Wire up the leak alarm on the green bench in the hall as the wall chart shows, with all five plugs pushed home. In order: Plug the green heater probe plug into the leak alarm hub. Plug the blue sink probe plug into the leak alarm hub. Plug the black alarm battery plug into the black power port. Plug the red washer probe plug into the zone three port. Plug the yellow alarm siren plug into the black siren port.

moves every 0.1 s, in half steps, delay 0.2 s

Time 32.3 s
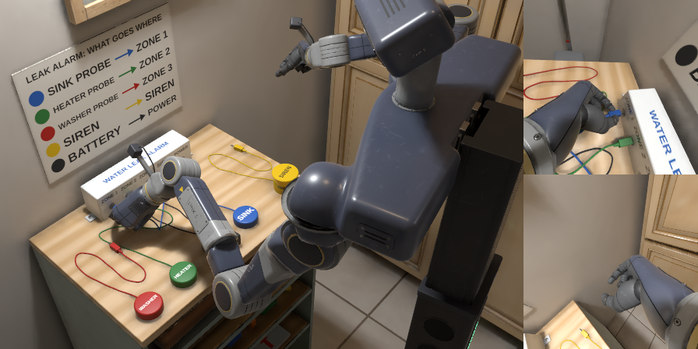C542 R509710589434572520529500596012t515527624i515566625m506544574r490540566l478539560e611673570 L410756507456566560562473574001t515464624i516442625m506455562r490457556l478458551e487739433

L497498507t505465481i505536478m500500501
L496496512t506464480i506537477
L496496515t507463480i507538477
L497496514
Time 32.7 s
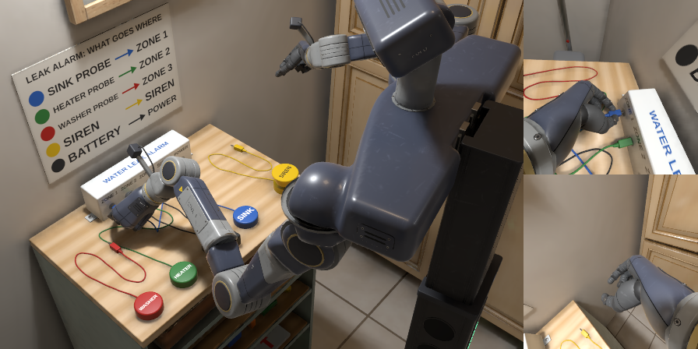C542 R509710589434572520529500596012t515527624i515566625m506544574r490540566l478539560e611673570 L409756508456567560561473574000t515463624i517442625m506455563r490457556l478458551e486738433

L496500515m500500499
L494502516
L493496517501502502500
L493492517
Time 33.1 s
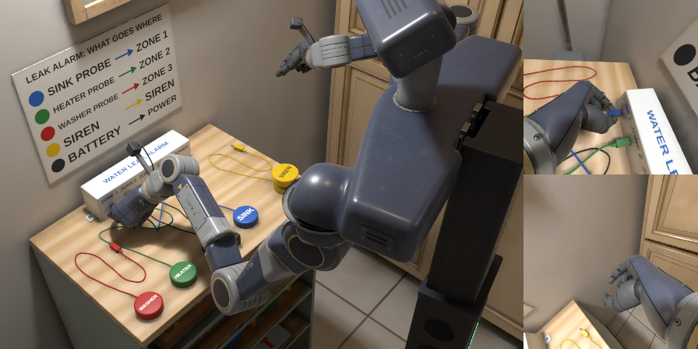C542 R510709588433572520529500596012t515527624i515566625m506544574r490540566l478539560e611673570 L409756509456567560561474575000t515462623i516441625m506455563r490457556l478458551e485737434

L493498517
L492502520t507464480
L494500519
L495496518
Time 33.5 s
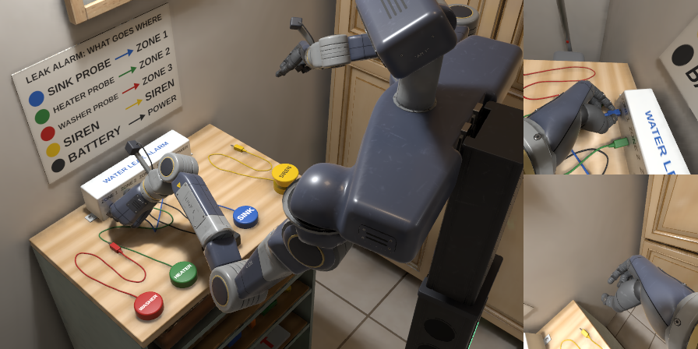C542 R509709589434572520529500596012t515527624i515566625m506544574r490540566l478539560e611673571 L408756509455567559561474575000t514461623i516440625m506455562r490457556l478458551e485737435

L495496518
hold
hold
L498500504
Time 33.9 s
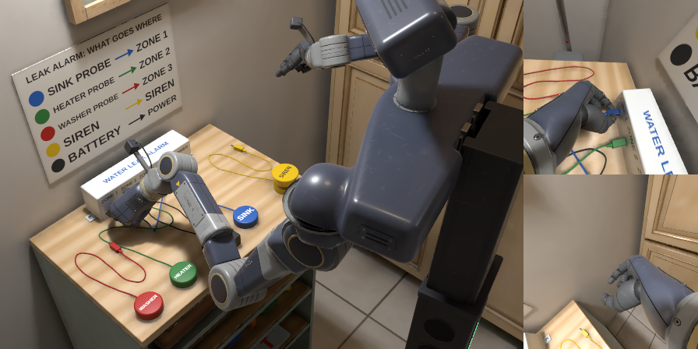C542 R510709589433572520529500596012t515527624i515566625m506544574r490540566l478539560e611673571 L408755510455567559560474575000t512459622i515439626m506455562r490457556l478458551e484736436

L500500493t506474487i507533484
L500500493t502490497i502512497
Lt499500500i500499500
Lt499501499i500497500
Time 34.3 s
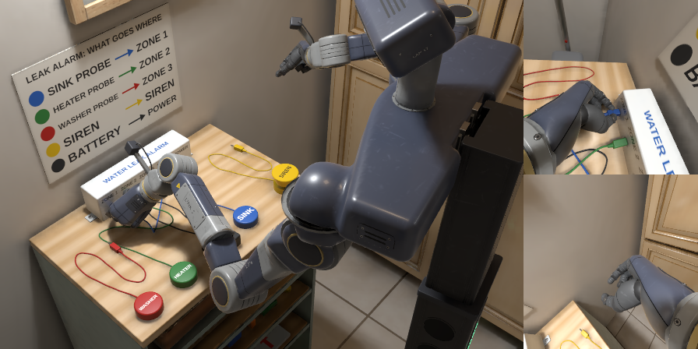C542 R509710589434572520529500596012t515527624i515566625m506544574r490540566l478539560e611673571 L408755510456567560561474574000t513460623i515439626m507455562r490457556l478458551e485737435

Lt499502499i499496500
Lt500503499i500496499
L501500497t501509501i499495500m500501505r500501502l501502502
Lt502510502i500498500m500501504r500502506l501503503
